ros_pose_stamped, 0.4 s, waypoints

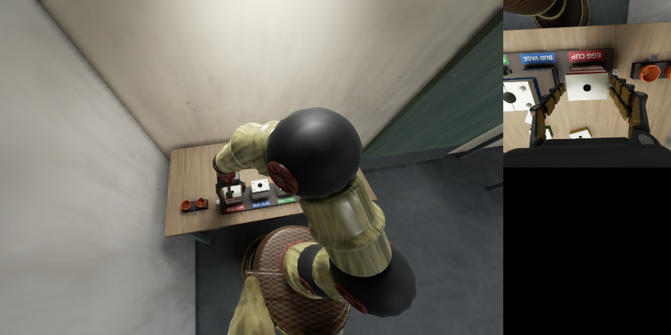R 339 307 939, -1 0 -100, -22 98 0, 97. Camera 41 199 1722, 49 2 -87, 5 -100 0
pose: {position: {x: 0.3391, y: 0.3070, z: 0.9394}, orientation: {x: 0.108, y: -0.994, z: -0.001, w: 0.002}}
gripper: {position: 0.0965}

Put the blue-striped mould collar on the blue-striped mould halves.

pose: {position: {x: 0.3471, y: 0.2999, z: 0.9870}, orientation: {x: 0.097, y: -0.995, z: -0.001, w: 0.002}}
gripper: {position: 0.0715}
